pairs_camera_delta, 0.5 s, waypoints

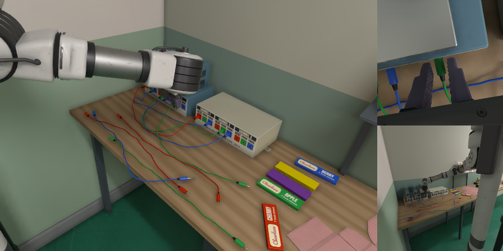R -54 -91 1120, 19 63 76, 71 45 -55, 20. Base. Camera 631, 6 -81 -58

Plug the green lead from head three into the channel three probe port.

position x=-2 y=-11 z=-26 rotation rx=-0.1 ry=+0.0 rz=+0.0 grip=+3 | base forward=+0 left=+0 turn_left=+0.0
